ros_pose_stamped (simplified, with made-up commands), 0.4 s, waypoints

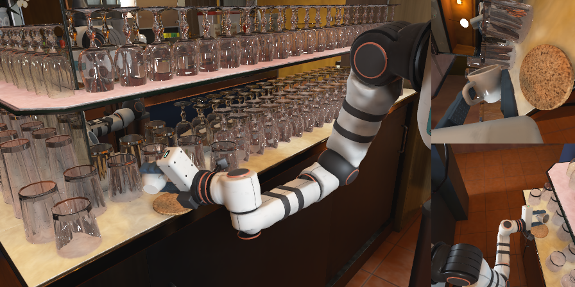R 398 -454 53, 36 -91 -21, -53 -1 -85, 54. Camera 657 175 392, -51 -79 -35, -83 55 -4
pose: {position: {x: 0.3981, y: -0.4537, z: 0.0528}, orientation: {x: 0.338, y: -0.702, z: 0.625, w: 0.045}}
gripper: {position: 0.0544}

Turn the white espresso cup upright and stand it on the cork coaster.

pose: {position: {x: 0.3651, y: -0.4582, z: 0.0541}, orientation: {x: 0.458, y: -0.515, z: 0.663, w: 0.293}}
gripper: {position: 0.0451}
